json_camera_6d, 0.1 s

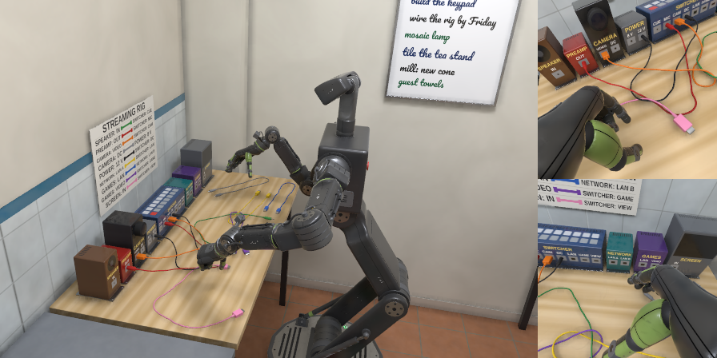R -132 -29 2077, -25 97 -2, -87 -22 44, 96, tips 15 -12 123, 21 106 124, 4 106 125, -13 107 122, -28 104 102. L -187 295 1609, 8 71 70, 95 15 -26, 21, tips 15 -22 124, 15 -71 125, 7 -43 75, -10 -40 66, -21 -39 60. Base. Camera 1826, 4 -91 -42
{"right": {"position": [-0.132, -0.029, 2.077], "rotation": [-0.424, -0.131, -0.896, -0.869, -0.218, 0.444], "gripper": 0.096, "thumb": [0.015, -0.012, 0.123], "index": [0.021, 0.106, 0.124], "middle": [0.004, 0.106, 0.125], "ring": [-0.013, 0.107, 0.122], "little": [-0.028, 0.104, 0.102]}, "left": {"position": [-0.187, 0.295, 1.609], "rotation": [0.293, -0.690, 0.662, 0.953, 0.155, -0.260], "gripper": 0.021, "thumb": [0.015, -0.022, 0.124], "index": [0.015, -0.071, 0.125], "middle": [0.007, -0.043, 0.075], "ring": [-0.010, -0.040, 0.066], "little": [-0.021, -0.039, 0.060]}, "base": [0.000, 0.000, 0.000]}

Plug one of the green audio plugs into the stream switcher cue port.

{"right": {"position": [-0.132, -0.029, 2.077], "rotation": [-0.424, -0.132, -0.896, -0.869, -0.218, 0.444], "gripper": 0.096, "thumb": [0.015, -0.012, 0.123], "index": [0.021, 0.106, 0.124], "middle": [0.004, 0.106, 0.125], "ring": [-0.013, 0.107, 0.122], "little": [-0.028, 0.104, 0.102]}, "left": {"position": [-0.184, 0.293, 1.619], "rotation": [0.438, -0.658, 0.612, 0.890, 0.223, -0.398], "gripper": 0.021, "thumb": [0.015, -0.022, 0.124], "index": [0.015, -0.072, 0.125], "middle": [0.007, -0.043, 0.075], "ring": [-0.010, -0.040, 0.067], "little": [-0.021, -0.039, 0.059]}, "base": [0.000, 0.000, -0.001]}
